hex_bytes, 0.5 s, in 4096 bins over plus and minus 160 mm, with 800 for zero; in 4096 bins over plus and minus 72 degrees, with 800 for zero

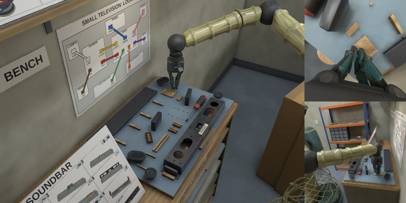R 109 829 1182, 0 100 -1, -100 0 3, 8. Base. Camera 897, 0 62 78, 100 1 0

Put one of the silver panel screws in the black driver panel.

9D97395EF8007FD63FFFC800800800
